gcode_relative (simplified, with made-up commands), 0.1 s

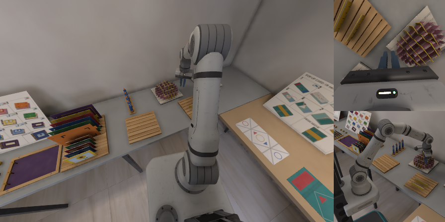R 625 -106 940, 0 0 -100, 41 91 0, 10. Camera -3 136 1482, 60 -12 -79, -19 -98 0

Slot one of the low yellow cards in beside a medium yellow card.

G91 G1 X-9.9 Y-6.4 Z-3.1 A0.1 B0.2 C-4.2 S10.0
